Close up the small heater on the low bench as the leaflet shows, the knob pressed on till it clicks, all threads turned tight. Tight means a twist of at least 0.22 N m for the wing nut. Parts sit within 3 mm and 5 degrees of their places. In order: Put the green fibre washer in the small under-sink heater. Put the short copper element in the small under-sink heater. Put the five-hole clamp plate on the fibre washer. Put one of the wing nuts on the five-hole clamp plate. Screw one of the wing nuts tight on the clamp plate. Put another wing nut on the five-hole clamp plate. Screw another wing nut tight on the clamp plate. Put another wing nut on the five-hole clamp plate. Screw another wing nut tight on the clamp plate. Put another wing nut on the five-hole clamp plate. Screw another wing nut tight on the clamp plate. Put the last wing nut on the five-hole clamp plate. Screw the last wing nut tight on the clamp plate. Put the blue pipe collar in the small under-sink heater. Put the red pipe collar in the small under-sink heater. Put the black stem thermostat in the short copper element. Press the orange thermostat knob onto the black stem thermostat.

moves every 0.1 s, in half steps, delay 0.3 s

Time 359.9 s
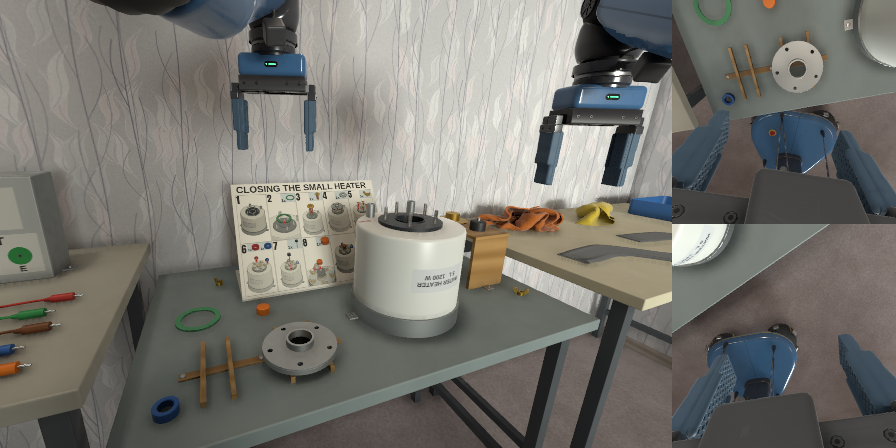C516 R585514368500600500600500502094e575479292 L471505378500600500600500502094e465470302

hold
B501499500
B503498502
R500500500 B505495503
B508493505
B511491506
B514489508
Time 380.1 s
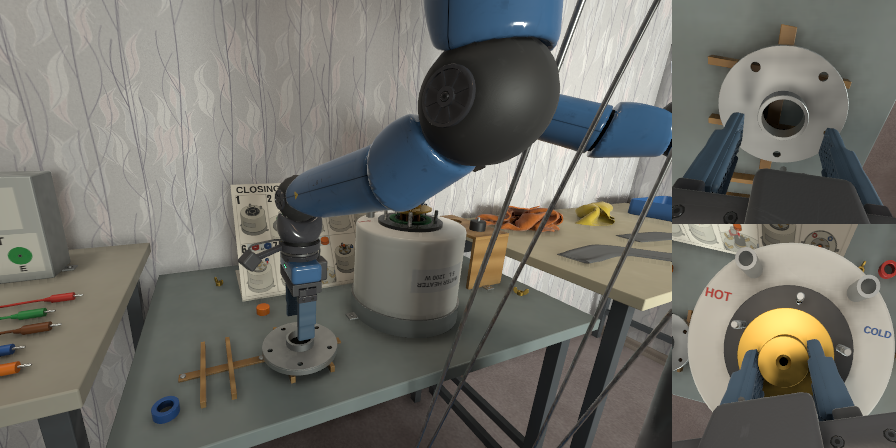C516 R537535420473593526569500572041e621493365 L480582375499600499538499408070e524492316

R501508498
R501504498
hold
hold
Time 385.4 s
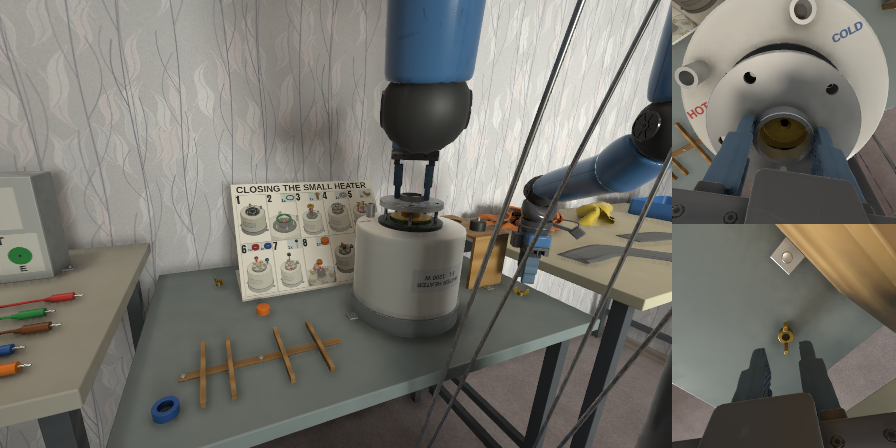C516 R619586438500600500525500597028e615493366 L537531420501600500596499473052e520491345

L500504500
L501502503
L499500502
L496498498502500501500
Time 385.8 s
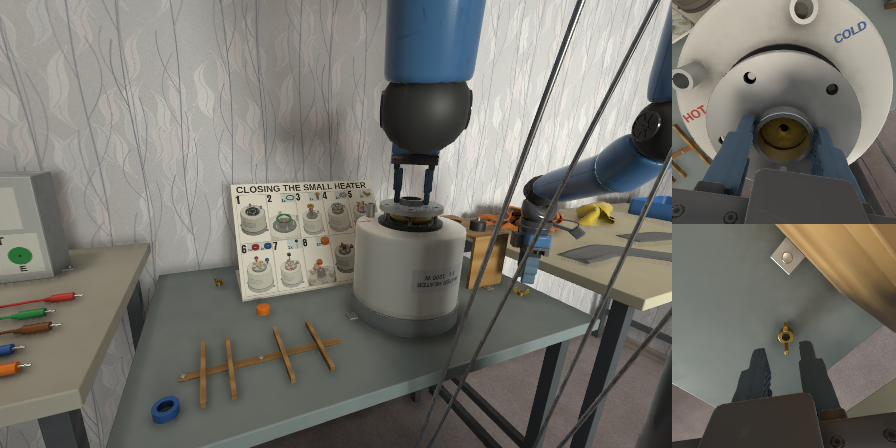C516 R619586438500600500525500597028e615493366 L537534420501600500596499473052e520491344

L497498496
L502498496
hold
L504498502
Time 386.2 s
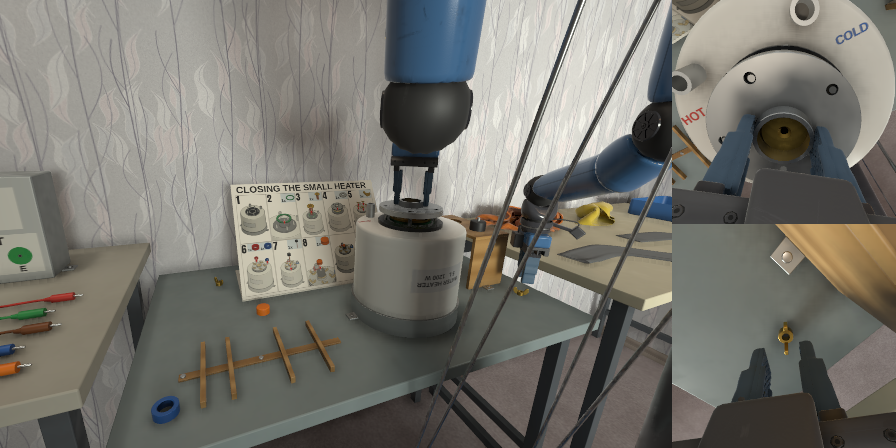C516 R619586438500600500525500597028e615493366 L537534420500600500596500473052e519491343

L502498501
L500498500
L498502499
L498506499
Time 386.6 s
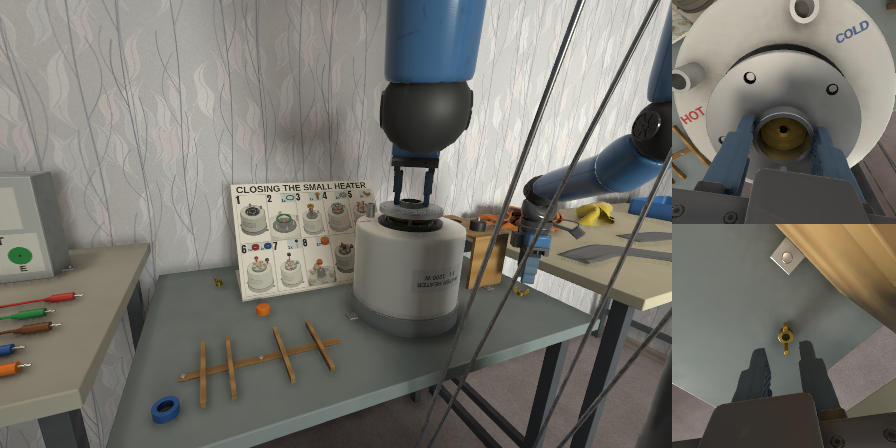C516 R619586438500600500525500597028e615493366 L537535420500600500596500473052e520491344

L500508500
L500508500
L500508500
L501508498
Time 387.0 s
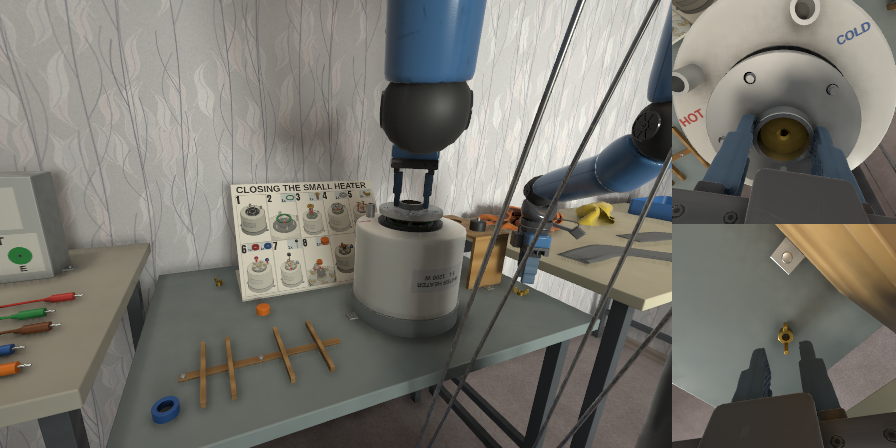C516 R619586438500600500525500597028e615493366 L537536420500600500596500473052e519491343

L501508498
L500508500
L500504500
hold
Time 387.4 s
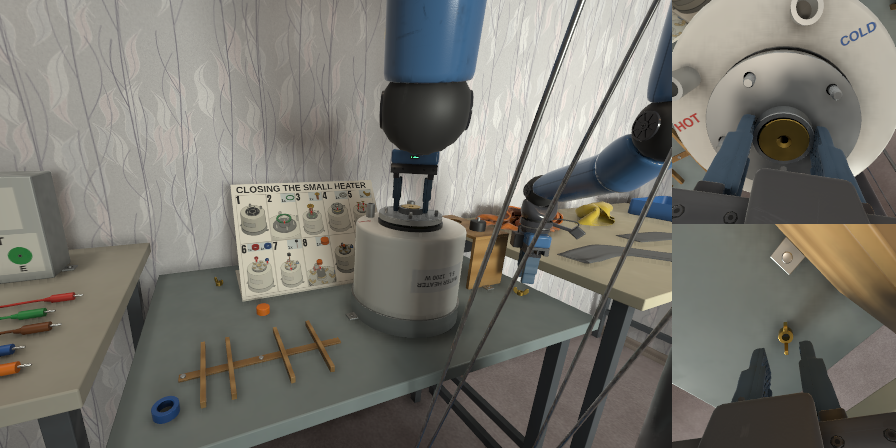C516 R619586438500600500525500597028e615493366 L537538420500600500596500473052e519491343

hold
R498520504500514500500 L500502500500500500511
R497540505500528500500
R498546504500520500500
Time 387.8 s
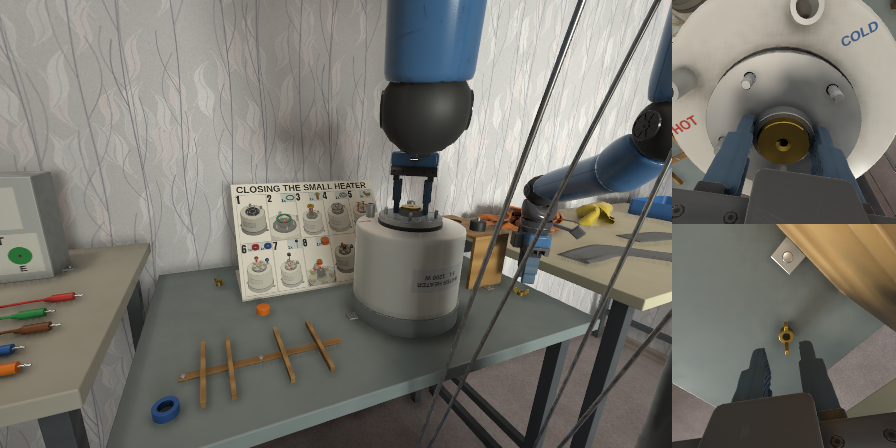C516 R619586438500600500525500597028e615493366 L537539420501600500596499473052e519491343

R501540503500506500479 L500498500
R500522500 L500482500
L501468498
L499464497
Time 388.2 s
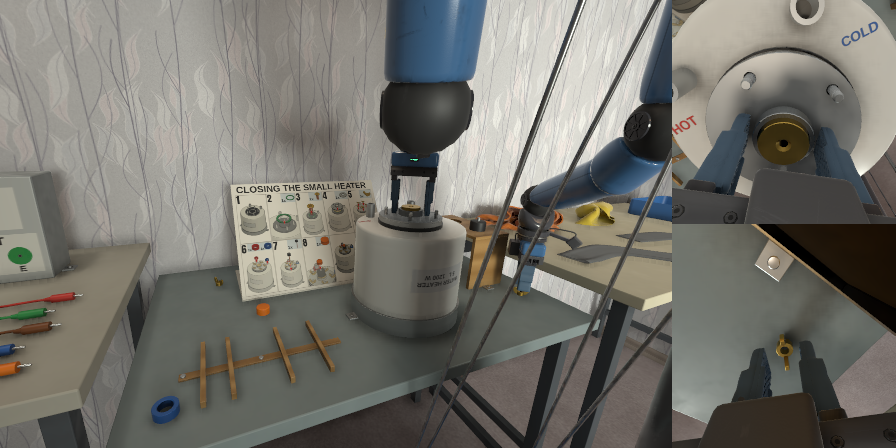C516 R619595439500600500537500593028e615493372 L537540420501600500596499473063e519491343

R500500500 L499468497
R500500500 L500482500
L500494500
hold
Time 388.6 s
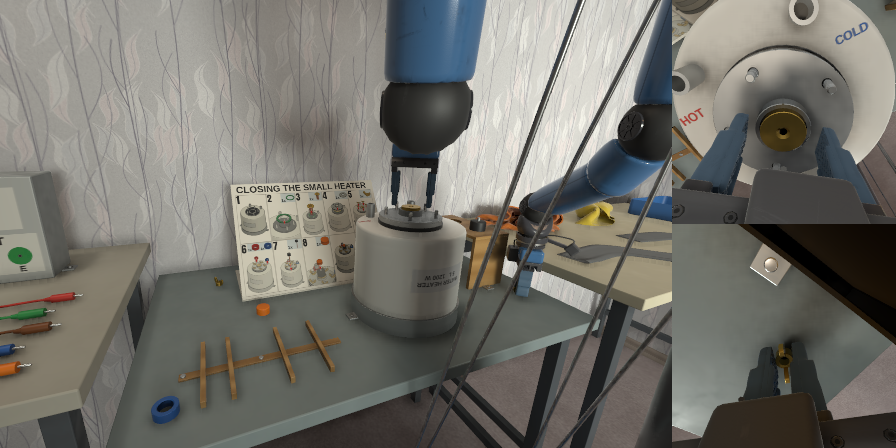C516 R619596439500600500537500593015e615493372 L537534420501600500596499473063e519491344

L500500500
R500496500 L496500500500500500480
R498474499 L476498503
R489450499500498500500 L450498509
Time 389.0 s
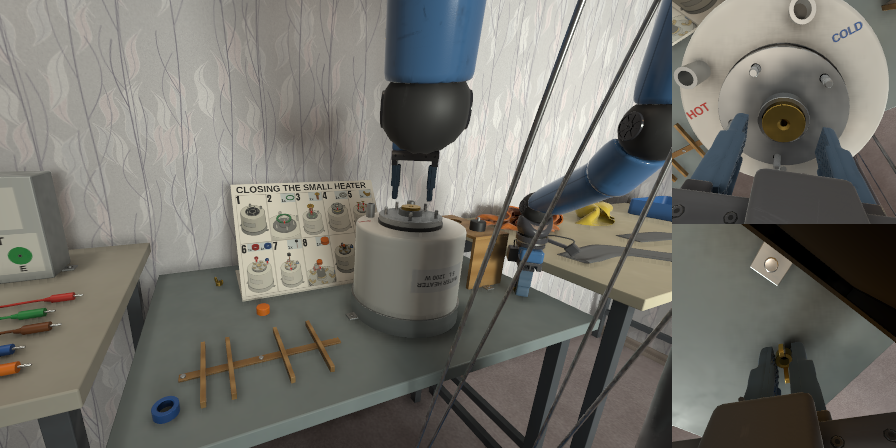C516 R619596439500600500537500593015e615493373 L537531420501600500596499473063e520491344

R462428498500492500500 L417498514
R436410497500488500500 L391496516
R421404494500486500500 L379496518
R417404493500484500500 L376496519
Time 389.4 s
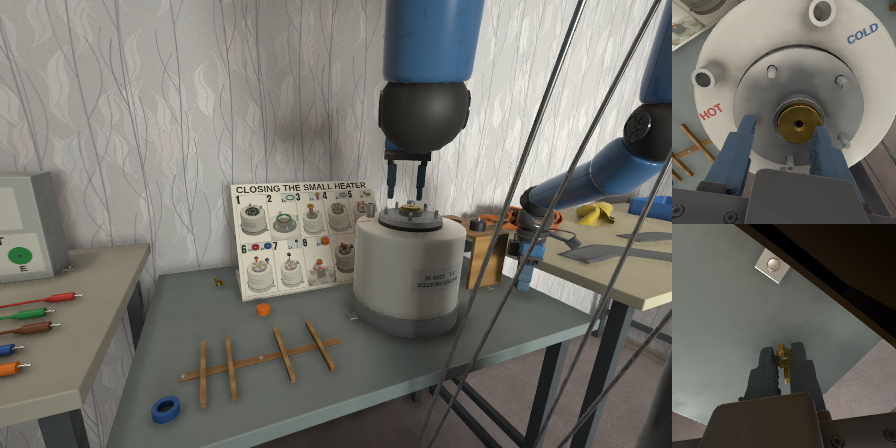C516 R618591439500600500537500593015e615493369 L531531421501600500596499473043e519491344

R416406495499482502500 L377500522504496502500
R418406496499482502500 L378506522508492502500
R419404494497484501500 L378514522511488501500
R417404493497484501500 L377518522513484500500
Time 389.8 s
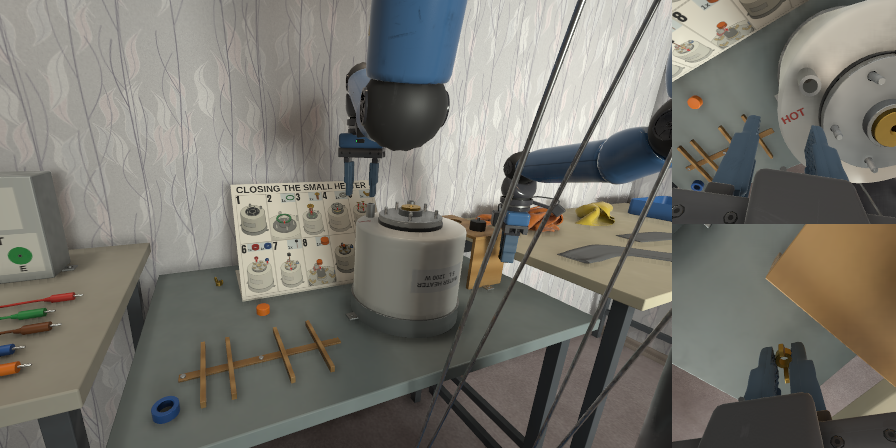C516 R602570438501600501527499596015e617493361 L506531425501600500596499473043e513490348

R416404495499482502500 L376520523516482500500
R413406496499482502500 L377524524516480500500
R409412496500484500500 L377524524517480498500
R403422495498486499500 L379522525517482498500
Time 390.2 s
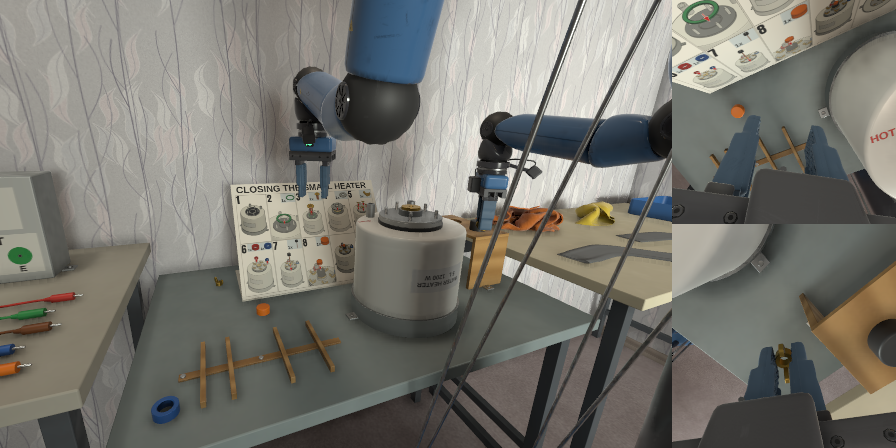C516 R584549436501600500514500599015e617493364 L479533430501600508598500482043e506489352

R389450494497490501500 L379522525515482497500
R379482493499492502500 L379522525516480495500
R379506493 L380522523516480495500
R387520493 L388520521515482497500
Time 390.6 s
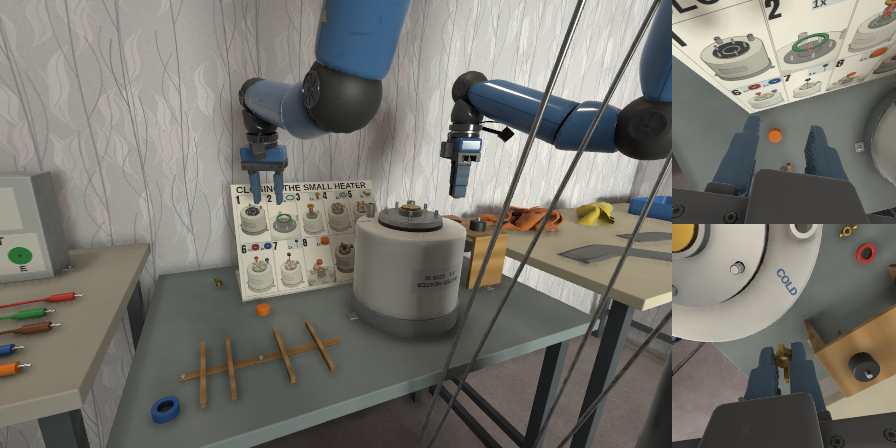C516 R564530435501600501502499600015e611493374 L452539435502598520600499496043e495485357

R416526495 L412514516513486498500
R449524497 L441508511508492498500
R478514499 L474502506504496500500
hold
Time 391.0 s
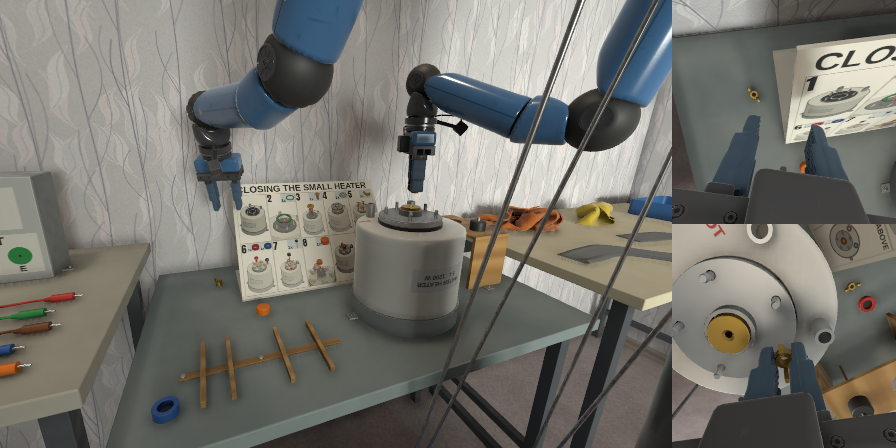C516 R539530433501600500498500600015e598490383 L426544440502595531599495510043e479476365

hold
L502498501
hold
R498502499
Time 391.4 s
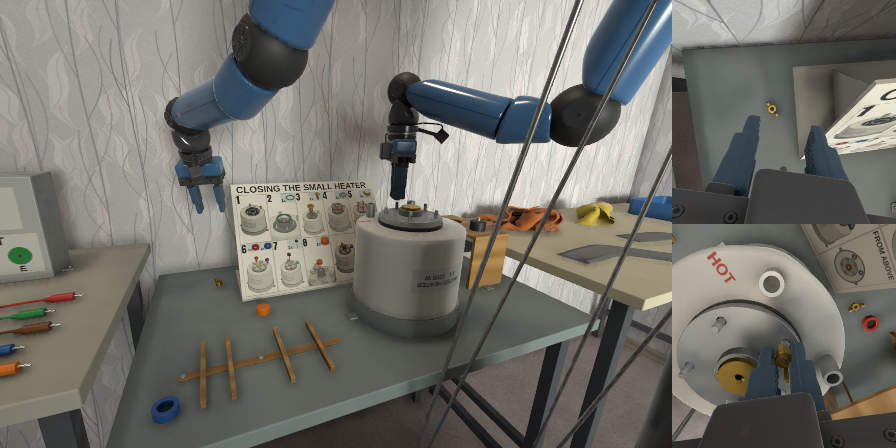C516 R532533433500600500498500600015e594489385 L418545441501594535599493514043e473471367

R500506500
R500508500
R502508501
hold
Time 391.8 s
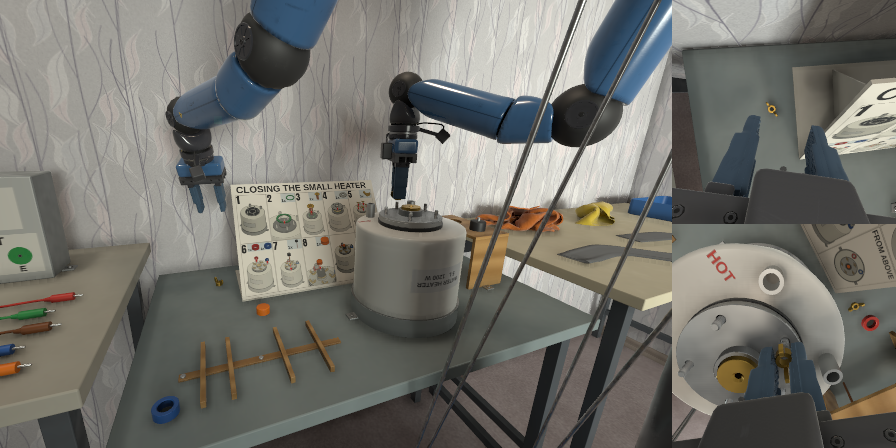C516 R532534433500600500498500600015e594489385 L418545442501594535599494514043e473471367

R502502501
R498500499
hold
R501502498
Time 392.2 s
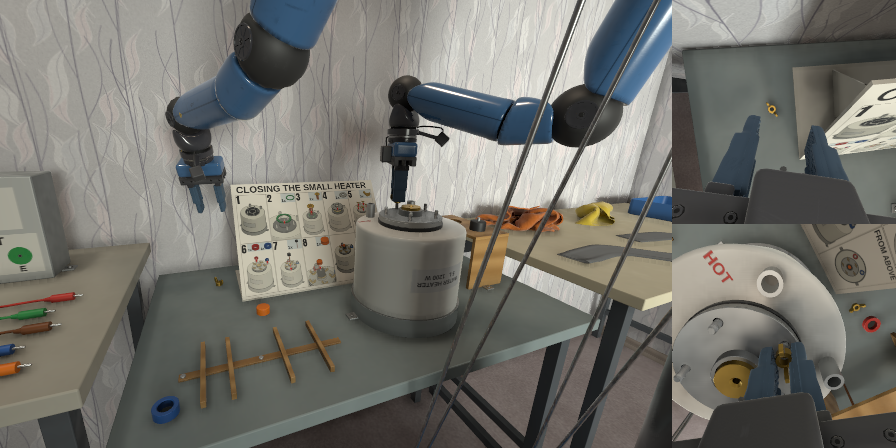C516 R532535433500600500498500600015e594489385 L418545442501594535599494514043e473471367

hold
R503500499
R503500499
R503504499
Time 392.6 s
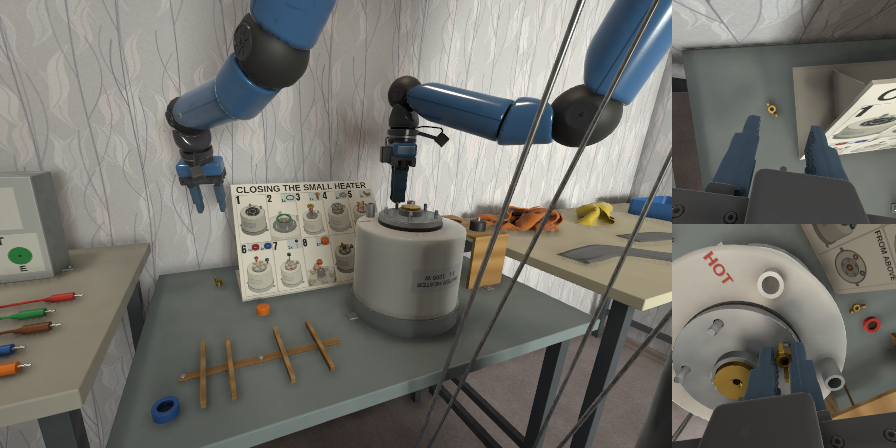C516 R532535433500600500498500600015e594489385 L418545442501594535599494514043e473471367

R500508500
R500512500
R501510498
R501510498
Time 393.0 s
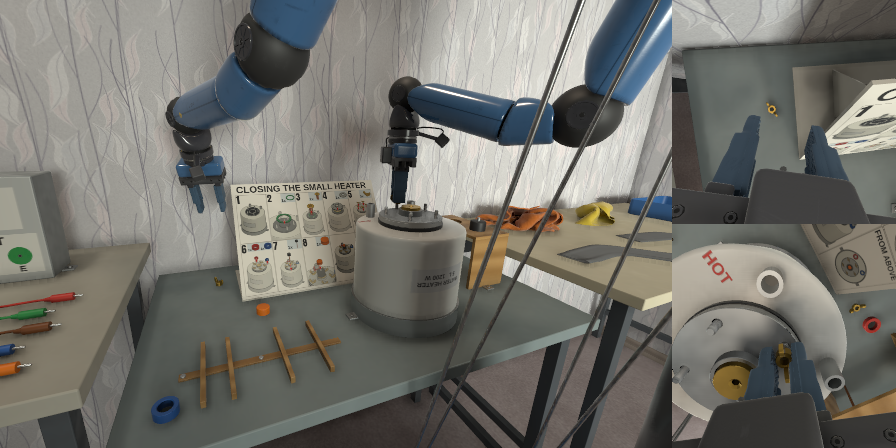C516 R532536433500600500498500600015e594489385 L418545442501594535599494514043e473471367

R501510498
hold
hold
hold
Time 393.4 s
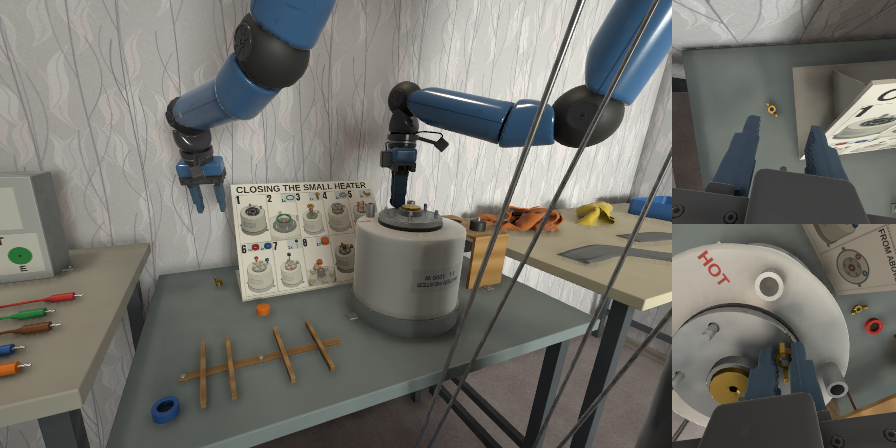C516 R532538433500600500498500600015e594489384 L418545442501594535599494514043e473471367

R500500500
hold
hold
hold
R500500500500500500511
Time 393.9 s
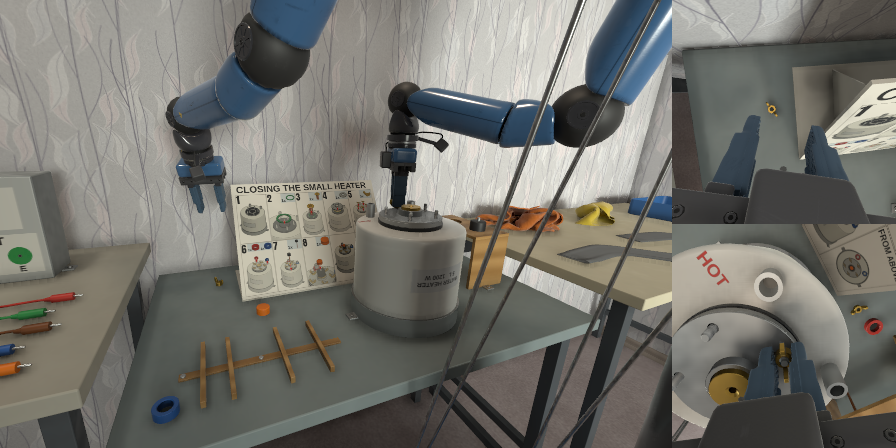C516 R532538433500600500498500600015e594489385 L418545442501594535599494514043e473471367

hold
hold
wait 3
R500498500500500500508
R499492502
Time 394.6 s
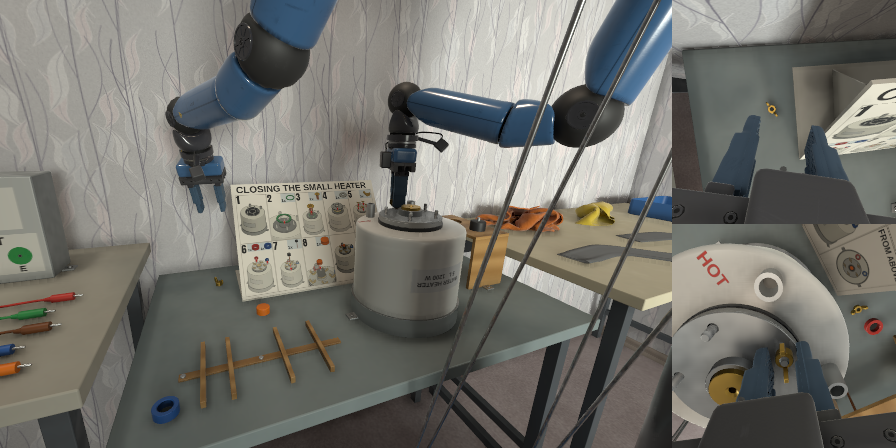C516 R532538433500600500498500600026e594489385 L418545442501594535599494514043e473471367

R497486505
R481490506500498500500
R460496503500494500500
R461498513500490500500
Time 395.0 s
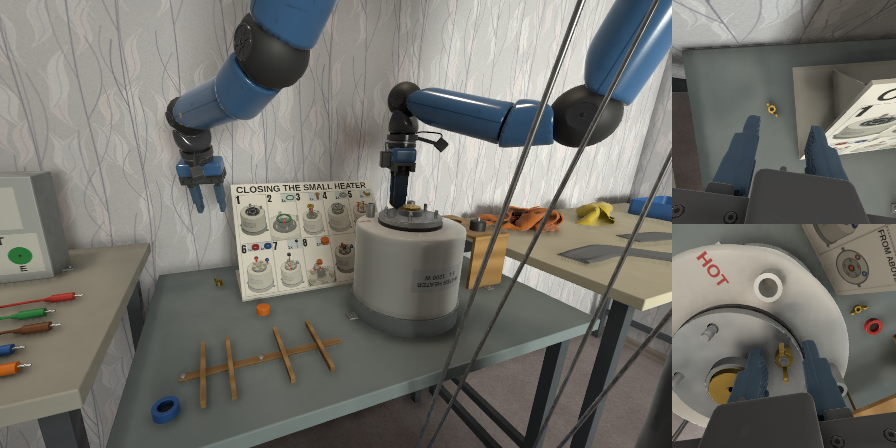C516 R531538433500600500498500600034e594489385 L418545442501594535599494514043e473471367

R481498526500490500500
R498500533500490500500
R507500533500490500500
R530500528502490501500
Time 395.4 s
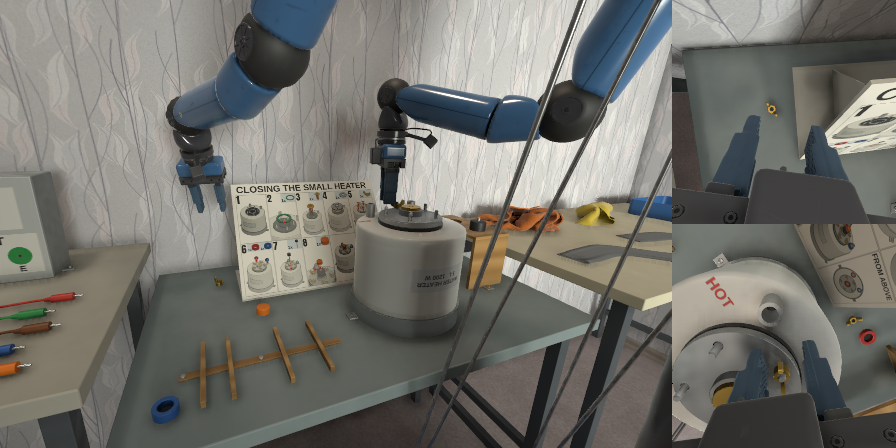C516 R525536435500600500494500600034e589487388 L418545442501594535599494514043e473471367

R555498516502490501500
R557500504500490500500
R544500494500490500500
R526500473500490500500
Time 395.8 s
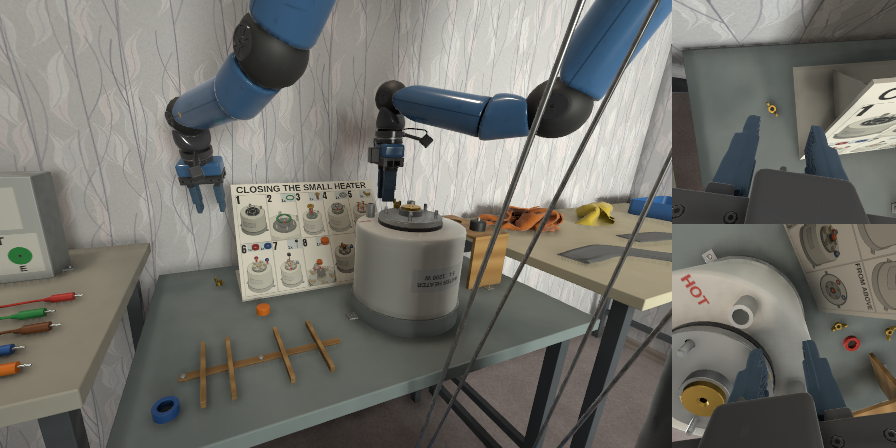C516 R529536442500600500485500599034e590487390 L417545441501594535599493514043e473471367

R511500451501490498500
R486502454499490497500
R460500473498490499500
R446498486500490500500
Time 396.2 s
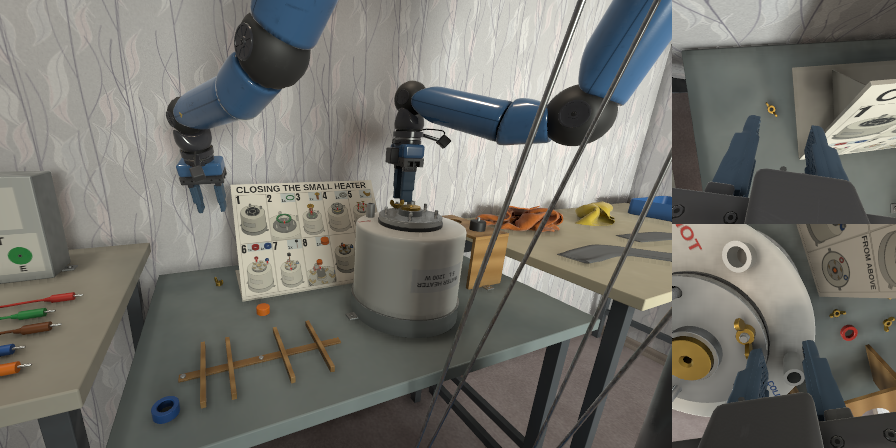C516 R536536441499600500479500598033e595489387 L418545442501594535599494514043e473471367

R445500488500490500500
R458500502500492500500
R475498521499492502500
R489498533499490502500
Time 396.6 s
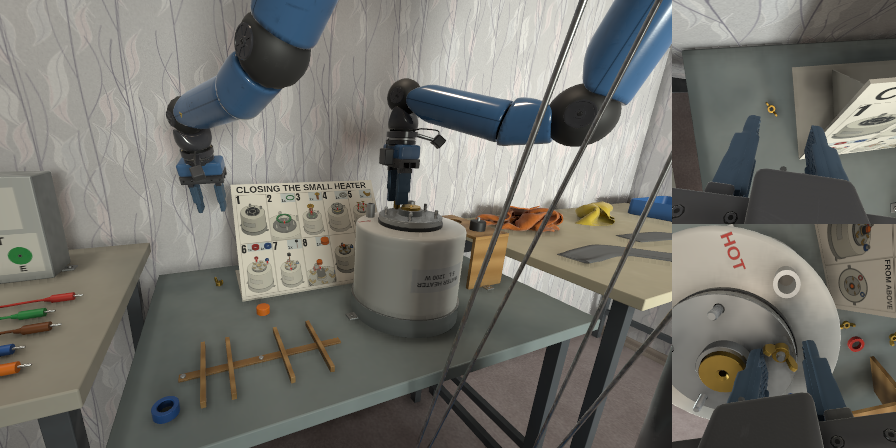C516 R528536433501600500471500596034e591488386 L418545441501594535599494514043e473471367

R498498538500490500500
R522498535502490501500
R548500529502490501500
R554502518500490500500
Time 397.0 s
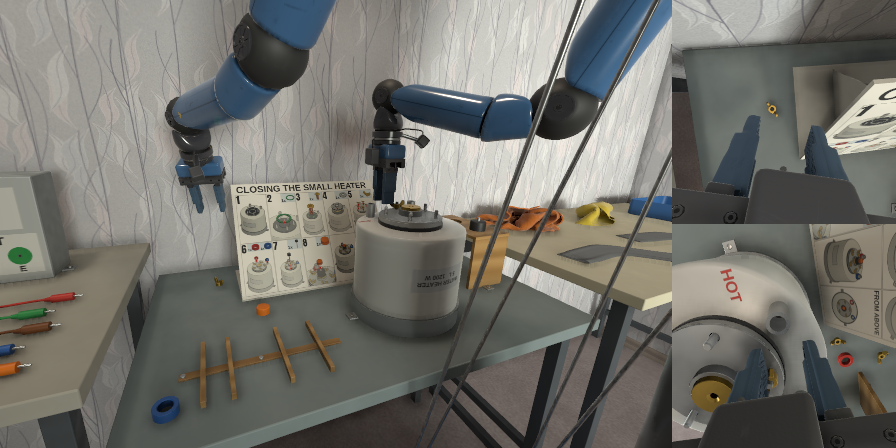C516 R523536437501600500465501594034e587486389 L417545441501594535599494514043e473471367

R545500509500490500500
R533500481500490500500
R523500453501490498500
R497500451501490498500
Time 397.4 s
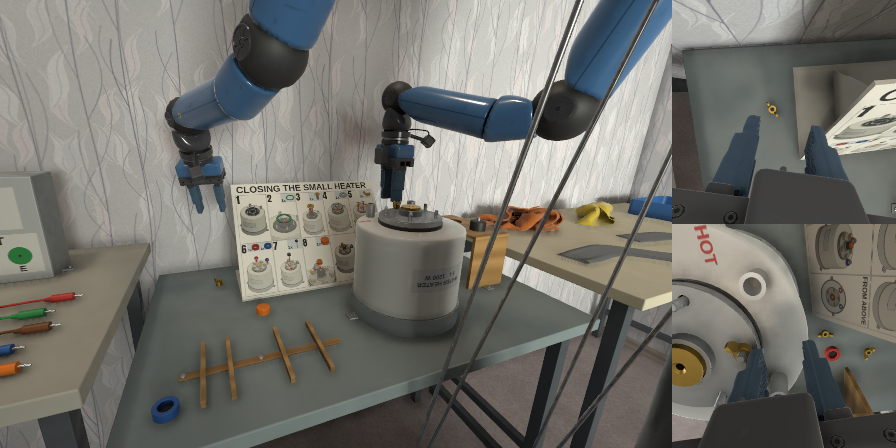C516 R531536443500600500458500591034e590487390 L417545442501594535599493514043e473471367

R469500465500490500500
R454500472498490499500
R448500474498492499500
R456500492500492500500
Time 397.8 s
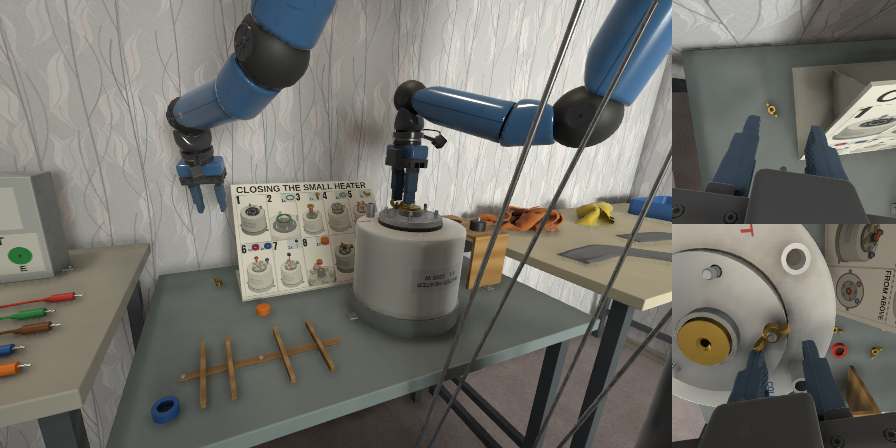C516 R535536436500600501451500587034e595489385 L418545442501594535599494514043e473471367

R472500514499490502500
R482498529499490502500
R490498535502490501500
R513498539502490501500
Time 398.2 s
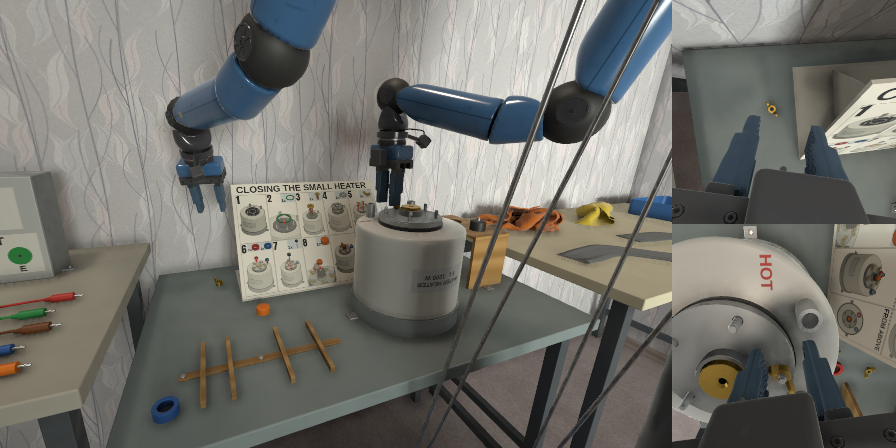C516 R524537432501600500444500583034e588487387 L418545441501594535599494514043e473471367

R540498540500492500500
R547500530500492500500
R540500519500490500500
R535500490500490500500
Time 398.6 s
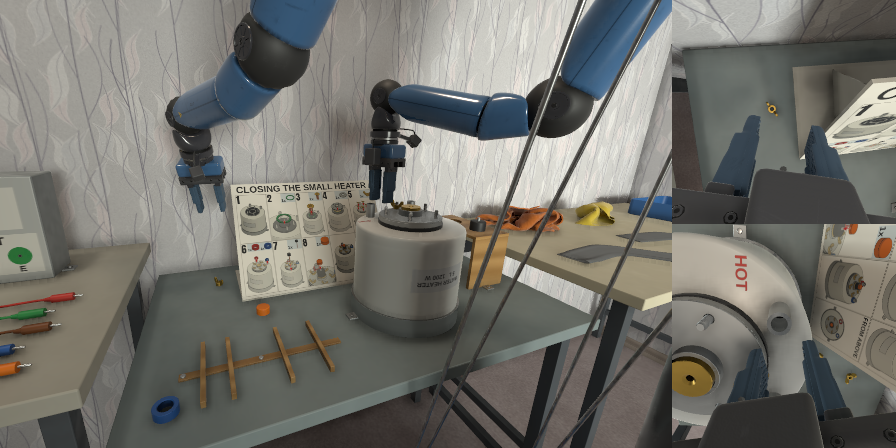C516 R524536439500600500438500578034e588486391 L417545441501594535599493514043e473471367

R533500461500490500500
R511500451501490498500
R480500457501490498480
R467500468
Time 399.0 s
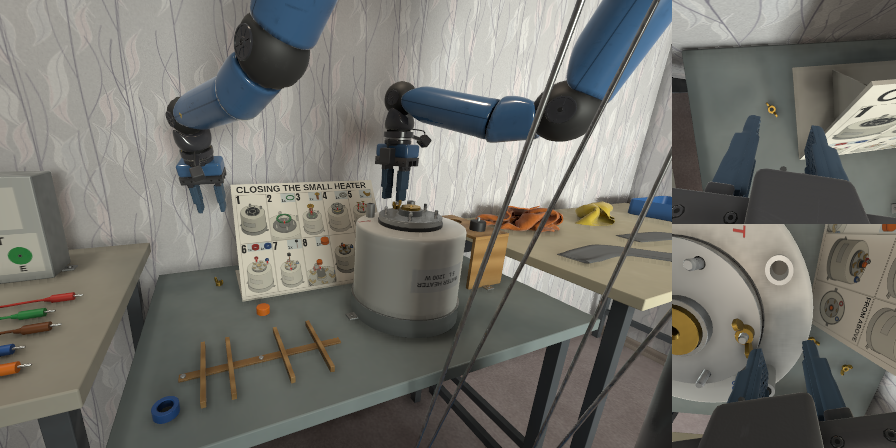C516 R532536442500600500433500574033e591487389 L418545442501594535599494514043e473471367

R470500479
R492500493
R516498504499498502500
R519500508
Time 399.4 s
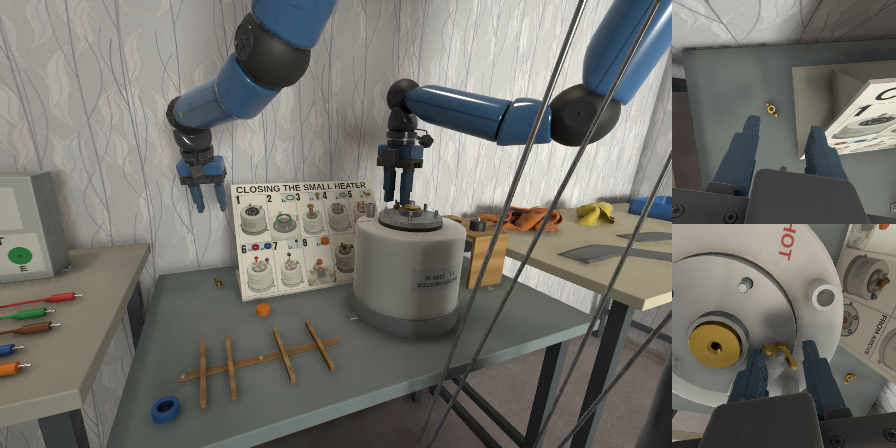C516 R530536433501600501429500570033e593488385 L418545442501594535599494514043e473471367

hold
hold
R501498498
R501498498500502500500
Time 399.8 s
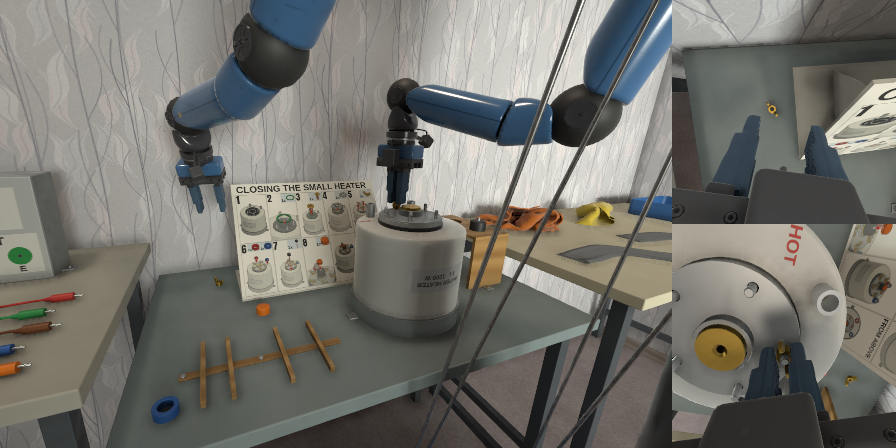C516 R531537433500600500428500569013e594489385 L418545442501594535599494514043e473471367

R500500500500514500500
R500500500500528500500
R500500500500546500500
R500500500500560500500
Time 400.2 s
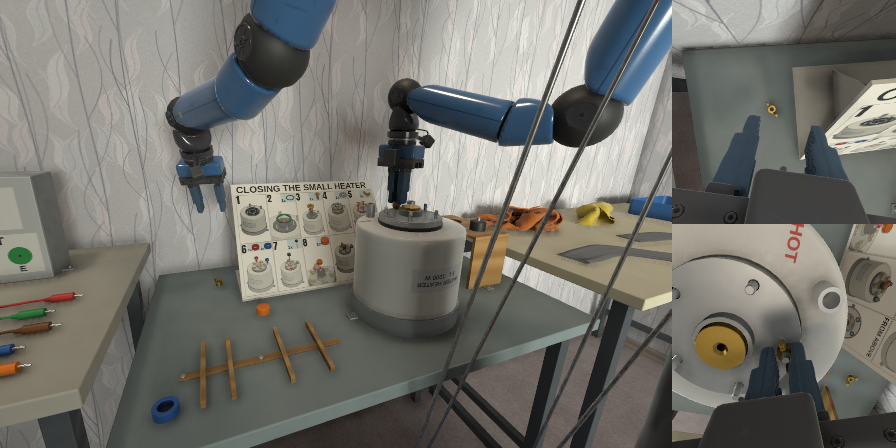C516 R531536433500600500428500570013e594489385 L418545442501594535599494514043e473471367

R500498500500566500500
R501498498500568500497
R501498498500568500500
R501500498500566500509
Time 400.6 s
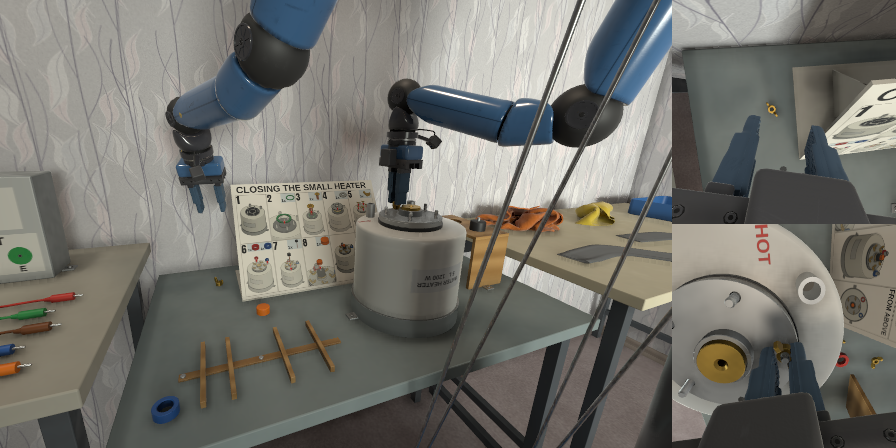C516 R531537433500600500455500589014e594489385 L418545442501594535599494514043e473471367

R501500498500564500500
R501500498500562500500
R501498498500556500500
R501498498498552499500
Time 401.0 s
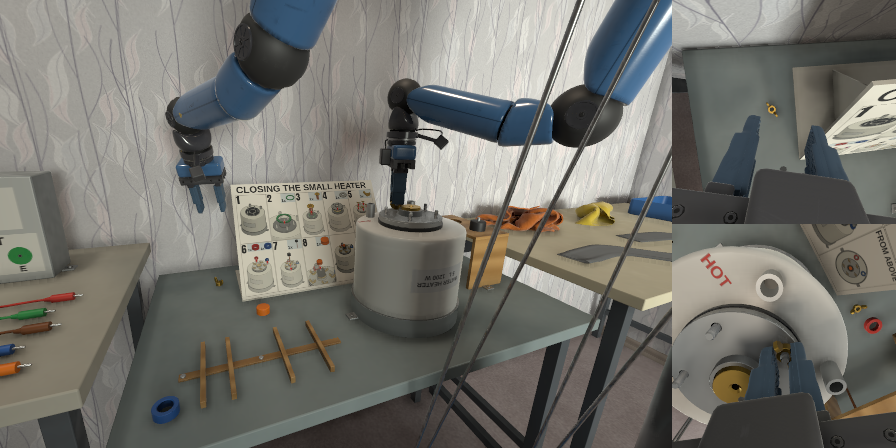C516 R531536433500600500512500599011e594489385 L418545442501594535599494514043e473471367

R501498498498550499500
R501498498500550500500
R502498496500550500500
R502498496500550500500
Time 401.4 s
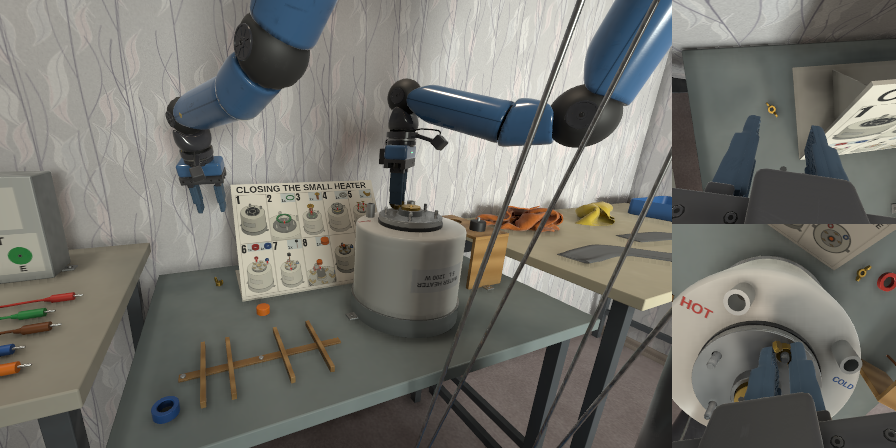C516 R531536433500600500551500586015e594489385 L418545442501594535599494514043e473471367

R501498498500542500500
R501498498500490500500
hold
hold
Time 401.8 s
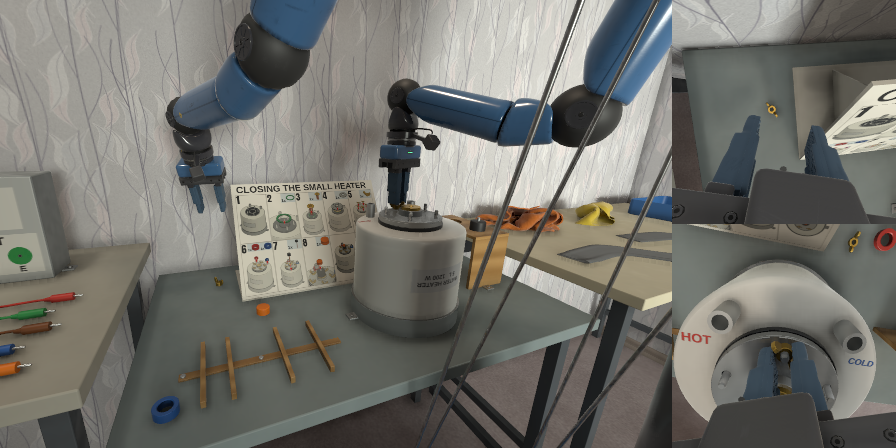C516 R531536433500600500575500566016e594489385 L418545442501594535599494514043e473471367

hold
hold
R498498499500514500500
R498498499500524500500
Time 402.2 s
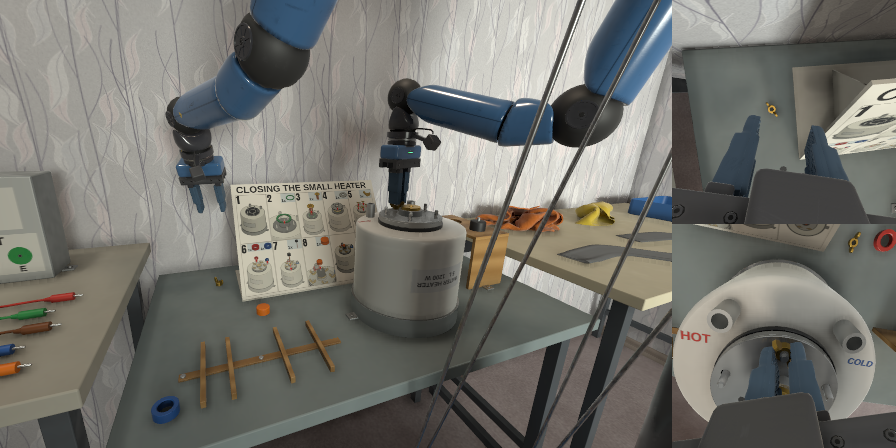C516 R532536433500600500572500569013e594489385 L418545442501594535599494514043e473471367

R500498500500518500500
hold
hold
hold
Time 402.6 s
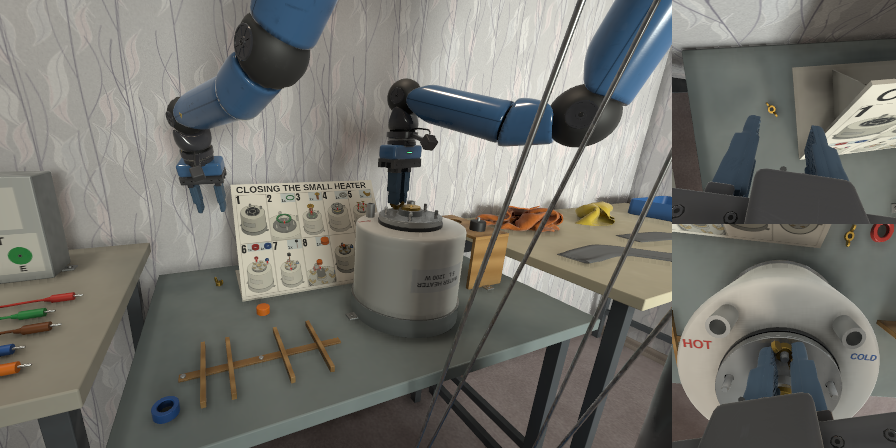C516 R531536433500600500578500562016e594489385 L418545442501594535599494514043e473471367

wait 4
R500492500500488500510
R500488500500472500500
R500486500499468502500
R504486497500470500500
